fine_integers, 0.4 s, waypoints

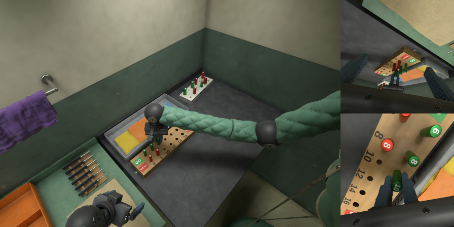R 740 103 75, 0 1 -100, 71 71 0, 18. L 568 395 186, 23 -53 -82, 92 40 0, 110. Base. Camera 291 411 854, 51 -45 -73, -70 -71 -4
74049,10253,7530,-12038,-28975,-82,1820,56761,39493,18589,14166,21726,-4544,10984,0,0,0

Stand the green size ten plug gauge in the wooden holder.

74048,10206,6697,-12046,-28977,-76,1245,56766,39500,18583,14168,21734,-4549,10984,6,-3,-1
